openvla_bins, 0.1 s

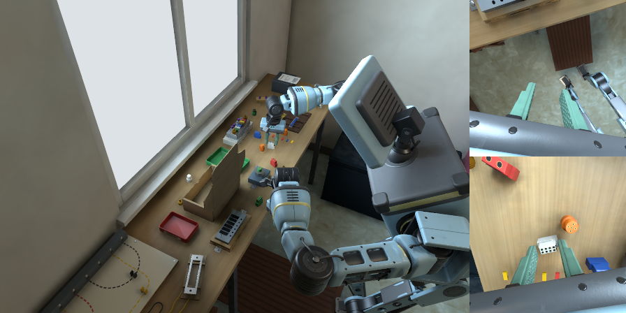R 178 -72 1751, 1 74 67, -97 -15 18, 35. L 164 223 1265, 1 75 66, 83 -38 41, 40. Base. Camera 1941, -1 -74 -67

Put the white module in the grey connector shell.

128 128 128 128 128 128 0 128 128 128 128 128 128 93 128 128 128
